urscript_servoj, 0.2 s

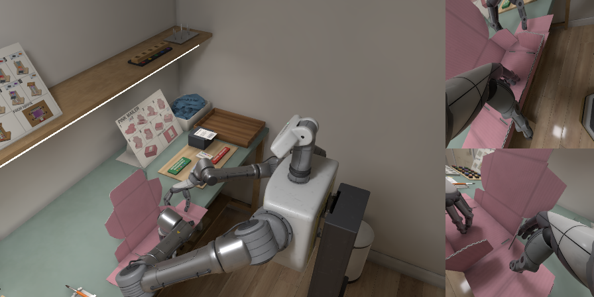R joints 24 40 -38 105 49 -49 27, 621 -155 871, -7 37 -92, 91 40 9, 63, tips 12 11 134, 24 91 136, 7 91 136, -11 91 132. L joints 55 40 -85 114 39 -63 53, 521 46 853, -18 17 -97, -73 64 25, 104, tips 8 16 130, 25 -112 135, 7 -110 135, -12 -114 131. Torso joints 813. Base. Camera -159 971 2171, 36 -73 -58, -89 -46 2
servoj([0.4114, 0.7027, -0.6573, 1.8264, 0.8518, -0.8585, 0.4722]) # right
rq_move(99) # right
set_thumb([0.012, 0.011, 0.134]) # right
set_index([0.024, 0.091, 0.136]) # right
set_middle([0.007, 0.091, 0.136]) # right
set_ring([-0.011, 0.091, 0.132]) # right
servoj([0.9550, 0.7005, -1.4759, 1.9884, 0.6754, -1.0986, 0.9233]) # left
rq_move(0) # left
set_thumb([0.008, 0.016, 0.130]) # left
set_index([0.025, -0.112, 0.135]) # left
set_middle([0.007, -0.110, 0.135]) # left
set_ring([-0.012, -0.114, 0.131]) # left
set_torso([0.813])
set_base([0.000, 0.000, 0.0000])

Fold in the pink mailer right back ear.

servoj([0.4558, 0.7158, -0.7136, 1.8413, 0.8956, -0.8419, 0.3415]) # right
set_index([0.025, 0.090, 0.135]) # right
servoj([0.9600, 0.6941, -1.4816, 1.9728, 0.7050, -1.0955, 0.9081]) # left
set_index([0.024, -0.112, 0.135]) # left
set_middle([0.006, -0.115, 0.135]) # left
